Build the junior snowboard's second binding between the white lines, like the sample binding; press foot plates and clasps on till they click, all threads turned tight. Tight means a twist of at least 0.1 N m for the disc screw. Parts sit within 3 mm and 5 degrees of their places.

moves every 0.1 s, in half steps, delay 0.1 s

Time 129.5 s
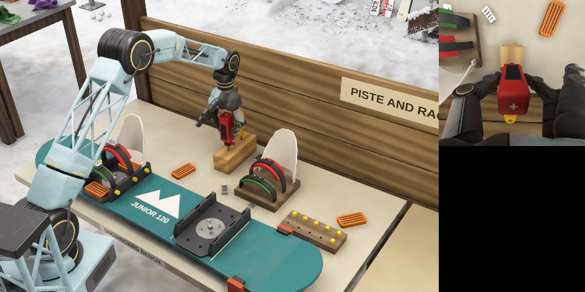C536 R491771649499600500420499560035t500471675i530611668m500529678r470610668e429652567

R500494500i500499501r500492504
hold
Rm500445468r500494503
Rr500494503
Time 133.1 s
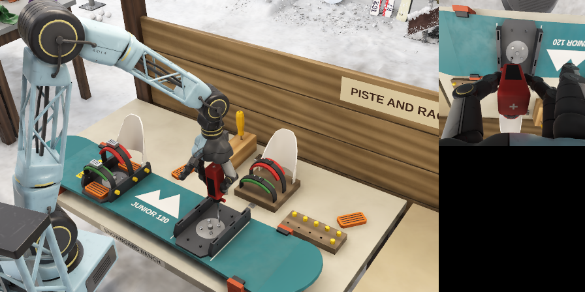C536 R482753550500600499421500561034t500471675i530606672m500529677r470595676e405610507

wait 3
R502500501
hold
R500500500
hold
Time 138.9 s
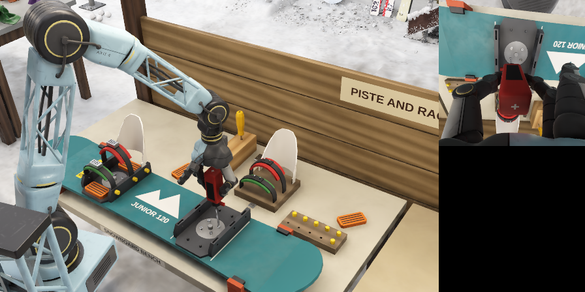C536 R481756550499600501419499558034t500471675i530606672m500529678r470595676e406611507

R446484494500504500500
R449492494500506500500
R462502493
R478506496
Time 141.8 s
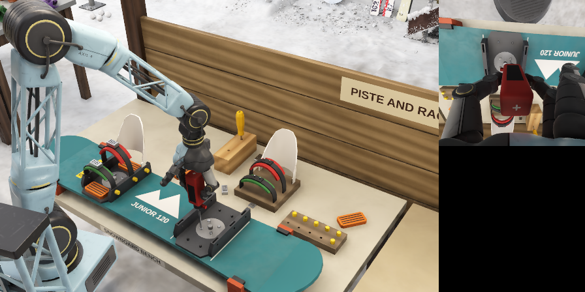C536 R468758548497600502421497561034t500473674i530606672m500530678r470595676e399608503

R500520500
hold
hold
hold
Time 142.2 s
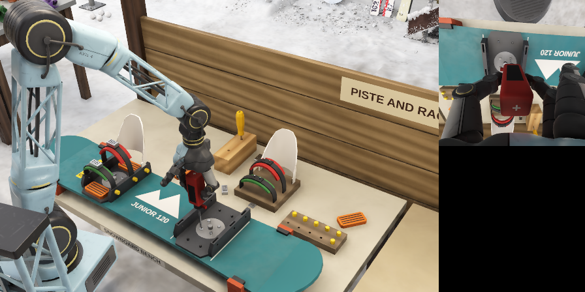C536 R468758548497600502421497561034t500473674i530606672m500530677r470595676e400608503

hold
R497518500
hold
R498518499
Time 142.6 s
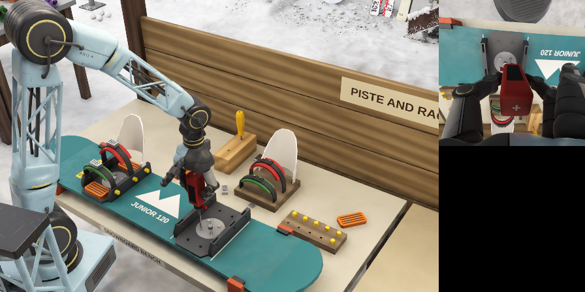C536 R468758548497600502421497561034t500473674i530606672m500530678r470595676e400609503

R498518499
hold
hold
hold
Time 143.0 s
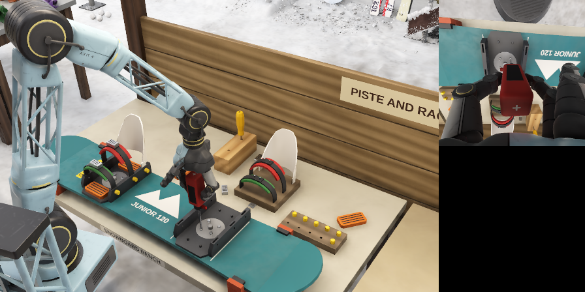C536 R468758548497600502421497561034t500472674i530606672m500530678r470595676e400609503

hold
hold
R497512498
R498506499500502500500
R498500499500500500500
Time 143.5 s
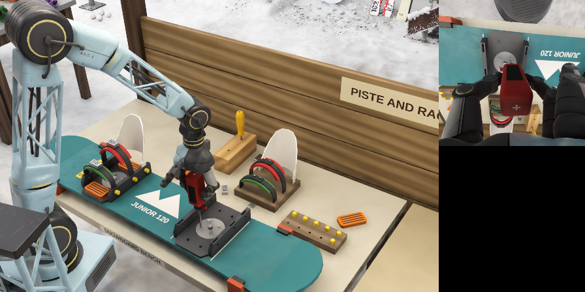C536 R468758548497600502420497560034t500472674i530606672m500530678r470595676e400609503

R502492504500498500500
R505482509
R515474519
R520470526
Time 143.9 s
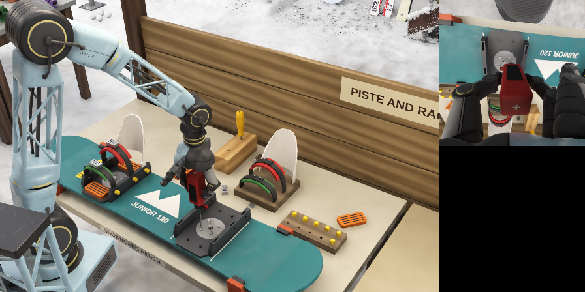C536 R469757549497600502419496558034t500472674i530606672m500530678r470595676e400609503

R522484530500504500500
R522494530500506500500
R517502521
R510504510500502500500
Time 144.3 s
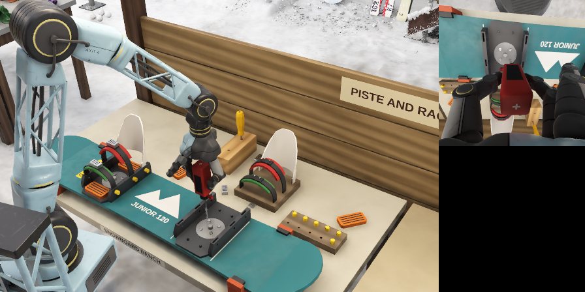C536 R473754555497600502421496561034t500472674i530606672m500530678r470595676e402609505

R505506504
hold
R498502499
hold
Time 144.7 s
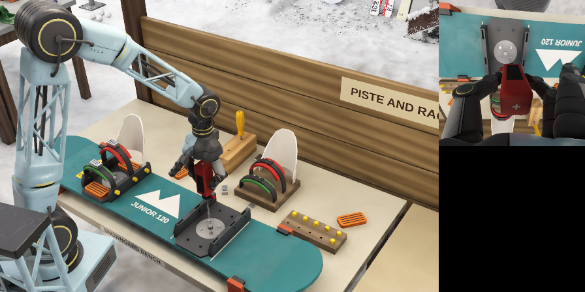C536 R474755556497600502421496561034t500472674i530606672m500530678r470595676e403610507

hold
hold
R500502500
R501506498502500501500
R501512498
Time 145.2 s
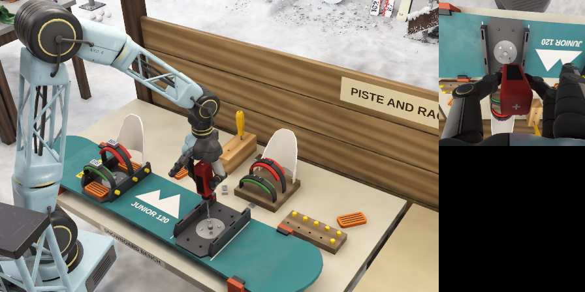C536 R474756556497600502421496561034t500472674i530606672m500530678r470595676e404610507

R501514498500500503500
R500512500
R500516500
R498516499
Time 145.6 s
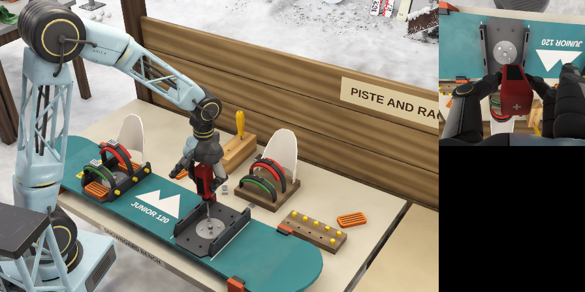C536 R474757556496600502421495561034t500472674i530606672m500530678r470595676e405610508

R498516499
hold
R498518499
hold
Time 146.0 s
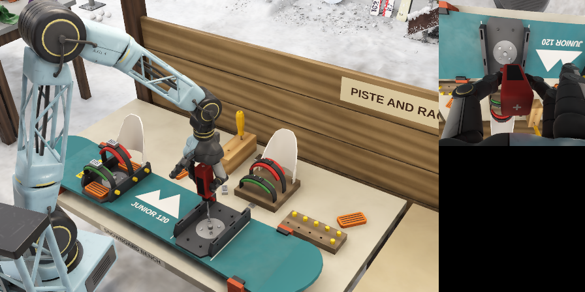C536 R474757556496600502421495561034t500473674i530606672m500530678r470595676e405611508

R497518500500500500500
hold
hold
hold
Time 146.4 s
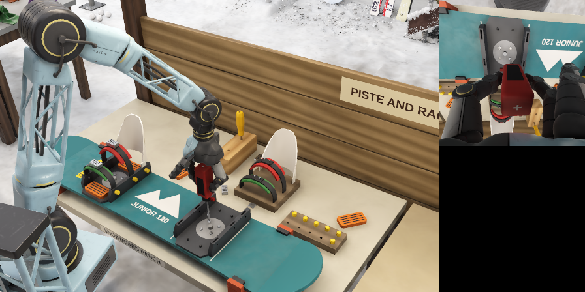C536 R474757556496600503421495561034t500473674i530606672m500530678r470595676e405611508

hold
R498516499e506504515
Re506504515
R498516499
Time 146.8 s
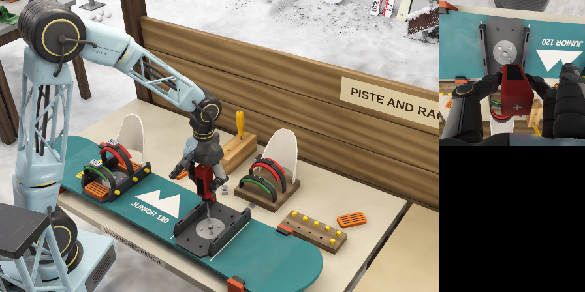C536 R474758556496600503421495561034t500473674i530606672m500530678r470595676e405611508

R498516499
hold
R500516500
R500516500
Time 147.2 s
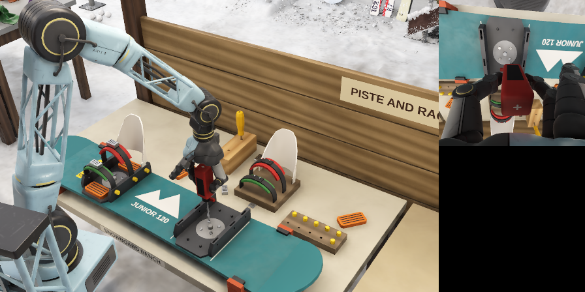C536 R474758556496600503421495561034t500473674i530606672m500530678r470595676e405610509

hold
R498516499
hold
R498516499
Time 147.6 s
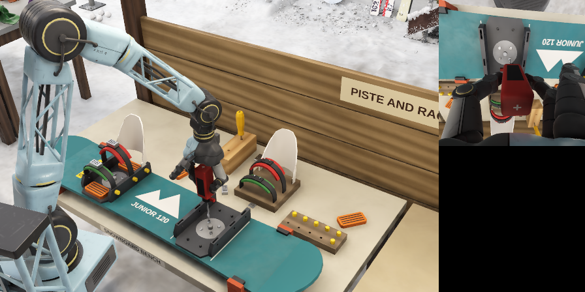C536 R474758556496600503421495561034t500473674i530606672m500530678r470595676e405611509

hold
hold
R497512500
R497506500
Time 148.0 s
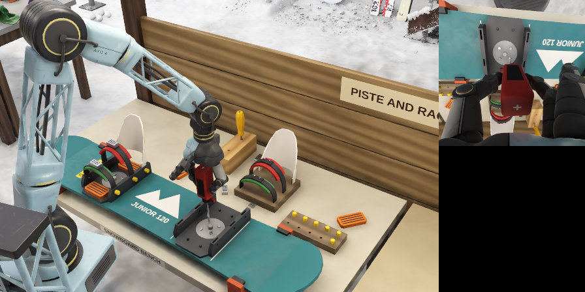C536 R474758556496600503421495561034t500473674i530606672m500530678r470595676e406611509

R498502499
R498498499
R498498496
R498500496
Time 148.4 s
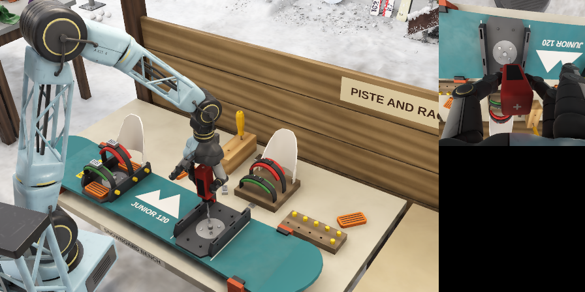C536 R474758556495600503420495560034t500472674i530606672m500530678r470595676e405611509

hold
R501500498
R503500500
R503500502
hold
R499500504
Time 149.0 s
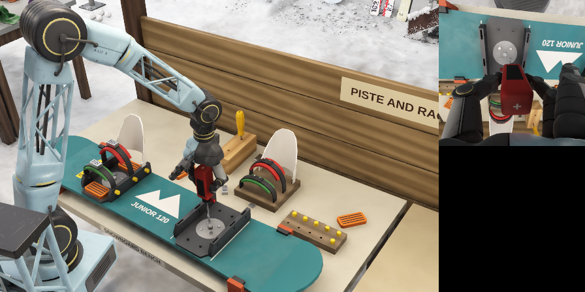C536 R474758555495600503420495560034t500472674i530606672m500530678r470595676e406611509

R498500503
R497500500
R497500498
hold
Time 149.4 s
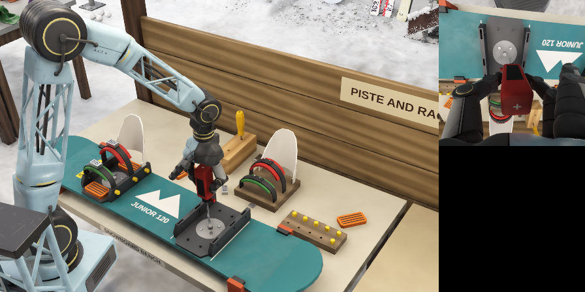C536 R474758556496600503420495560034t500472674i530606672m500530678r470595676e405611509

R500502497
hold
R501504498
R500506500
hold
R500506500
hold
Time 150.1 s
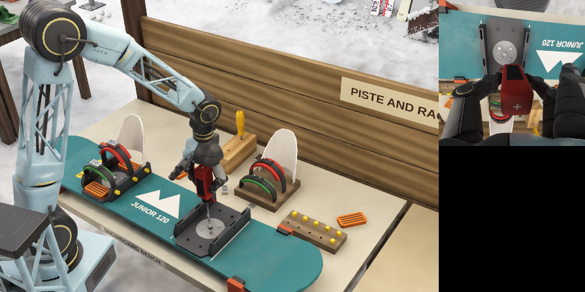C536 R474758555496600503420495560034t500472674i530606672m500530678r470595676e405611509

hold
R500508500
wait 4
R500510500
hold
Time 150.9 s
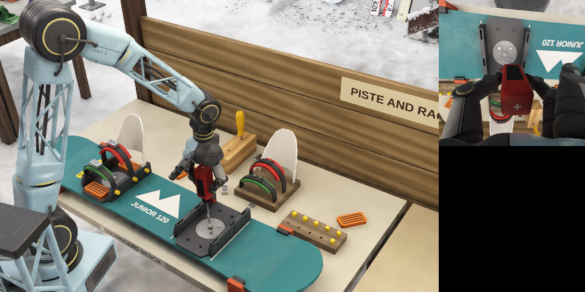C536 R474758556496600503420495560034t500472674i530606672m500530678r470595676e405611509

hold
hold
hold
R500512500
hold
hold
hold
hold
hold
R498514499
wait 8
R500514500
hold
hold
hold
hold
hold
R498510499
R498504499
R500498500
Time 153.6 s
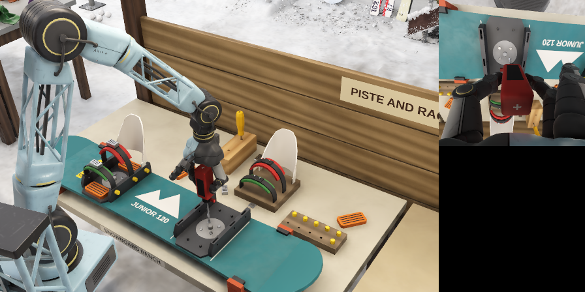C536 R474758555496600503420495560034t500473674i530606672m500530678r470595676e406611509

R500486500
R500476500
R500472500
R500468500m500445467
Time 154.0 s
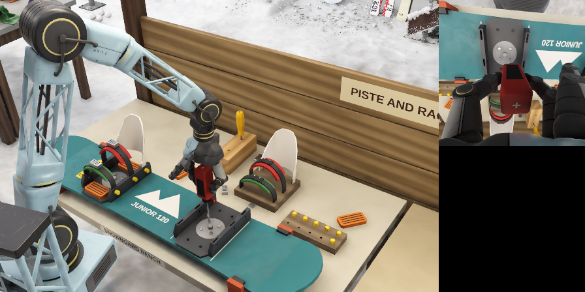C536 R474758556495600502420495560035t500471675i530606672m500529679r470595676e405611509

hold
hold
R502506501
R500504500
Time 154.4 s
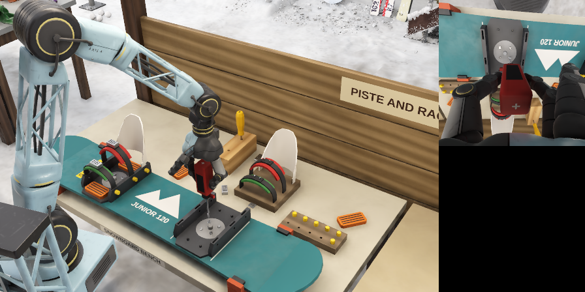C536 R474754556496600503421495561034t500471675i530606672m500529678r470595676e403610507

R498502499
hold
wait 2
R500502500
R500508500
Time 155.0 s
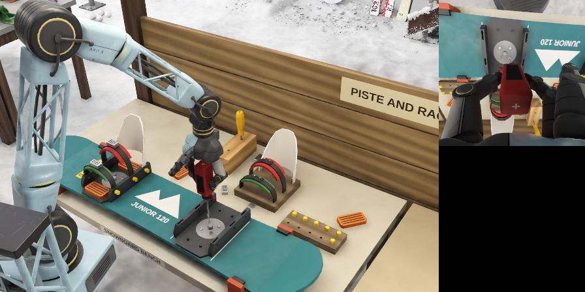C536 R474755556496600503421495561034t500471675i530606672m500529678r470595676e403610508

R500512500
R500512500
R500512500
R500512500
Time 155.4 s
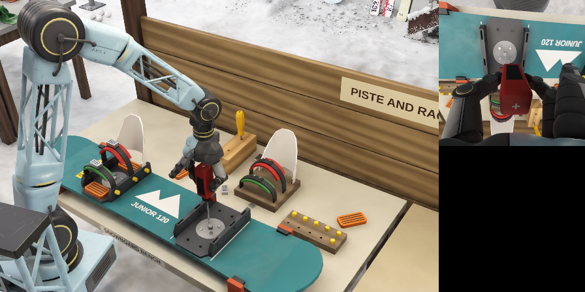C536 R474757556495600502421495561034t500471675i530606672m500529678r470595676e405610509

R500508500
R498508499
hold
hold
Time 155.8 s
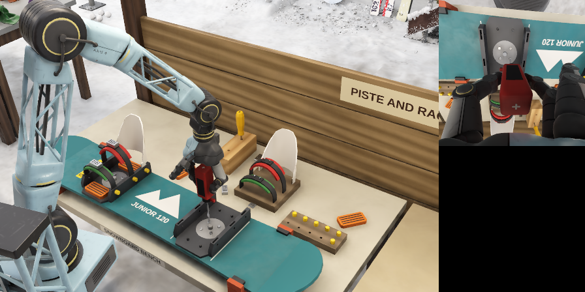C536 R474758556496600503421495561034t500472674i530606672m500529678r470595676e405610509

R497510500
hold
hold
R500510500
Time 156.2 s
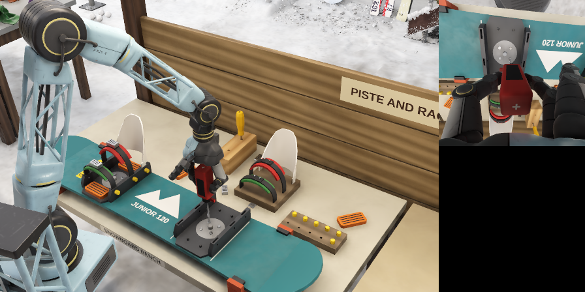C536 R474758556496600503420495560034t500472674i530606672m500529678r470595676e405610509

hold
hold
R498512499
hold
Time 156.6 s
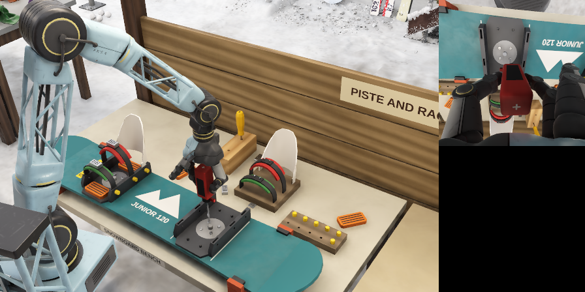C536 R474758556496600503420495560034t500472674i530606672m500529678r470595676e405611509

hold
hold
hold
hold
R500514500
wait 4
R497516500
hold
hold
hold
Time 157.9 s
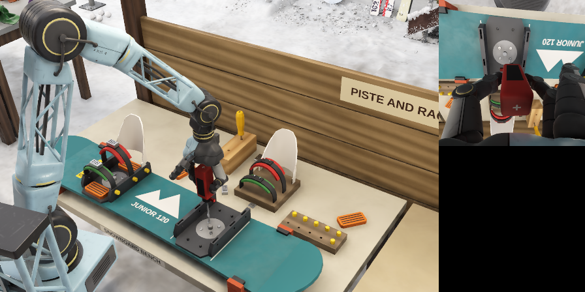C536 R474758556496600503421495561034t500472674i530606672m500530678r470595676e405611509

R498512499
R498508499
R498504499
R498500499
R497502498
hold
R501502498
hold
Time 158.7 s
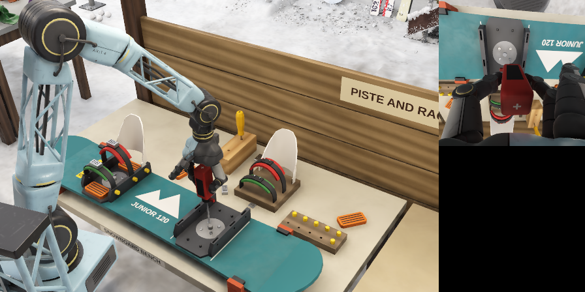C536 R474758555496600503421495561034t500472674i530606672m500530678r470595676e405610509

R504504501
R503504502
R499502504
hold
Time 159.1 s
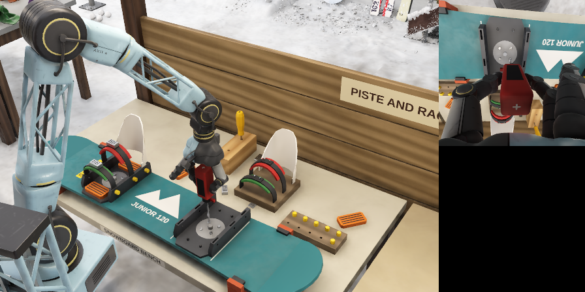C536 R474758556496600503421495561034t500472674i530606672m500530678r470595676e406611509

R496504502
R496504499
R497504498
R498504496
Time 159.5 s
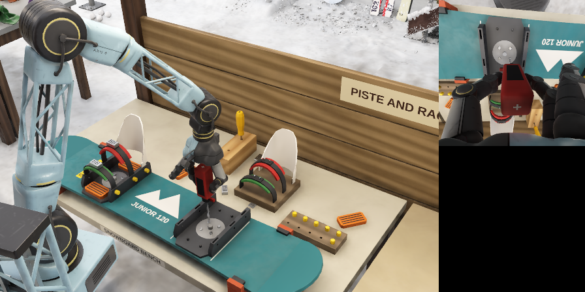C536 R474758556496600502421495561034t500472674i530606672m500530678r470595676e405611509

hold
R501504498
R502506501
R502508501
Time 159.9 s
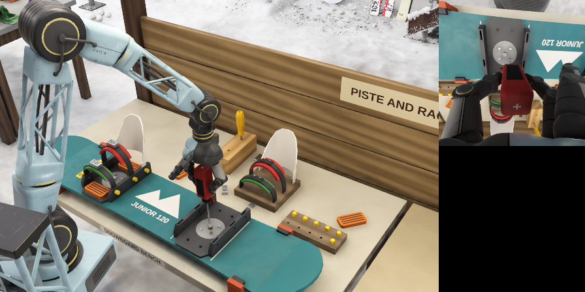C536 R474758555496600503421495561034t500472674i530606672m500530678r470595676e405610509

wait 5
R500510500
hold
hold
hold
R497512500
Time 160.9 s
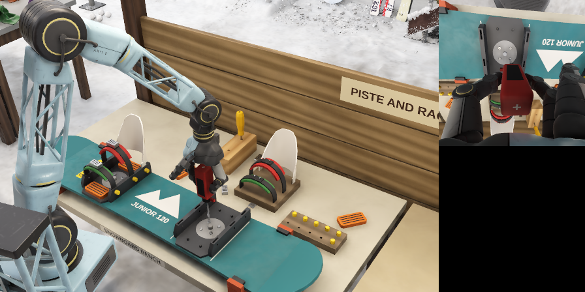C536 R474758556496600503421495561034t500472674i530606672m500530678r470595676e405611509

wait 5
R500514500
hold
hold
R498514499
hold
hold
hold
